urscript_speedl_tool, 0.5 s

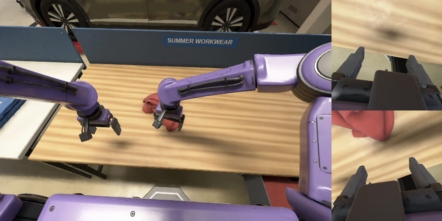R 13 519 297, 0 100 0, 95 0 -32, 94. L -244 488 249, 0 100 0, 100 0 -5, 94. Base. Head 3 54. Camera 1471, 0 81 58, 100 0 0

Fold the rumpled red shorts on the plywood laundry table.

speedl(in_tool([0.043, -0.100, 0.056, 0.00, 0.00, 0.16]), a=5) # right
rq_move(66) # right
speedl(in_tool([0.000, 0.000, 0.000, 0.00, 0.00, 0.00]), a=5) # left
rq_move(0) # left
set_base([0.000, 0.000, 0.000])
set_head([0.00, 0.00])
